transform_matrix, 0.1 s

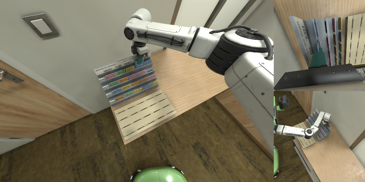R 949 140 166, 0 0 -100, -93 -37 0, 1. Base. Head -4 62. Camera 506 190 595, 47 -4 -88, -8 -100 0
matrix: 0.370 -0.929 -0.003 0.949 -0.929 -0.370 0.000 0.140 -0.001 0.003 -1.000 0.166; gripper: 0.001
base: 0.000 0.000 0.000
head: -0.076 1.081

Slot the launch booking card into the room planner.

matrix: 0.370 -0.929 -0.001 0.949 -0.929 -0.370 0.000 0.140 0.000 0.001 -1.000 0.145; gripper: 0.000
head: -0.077 1.081
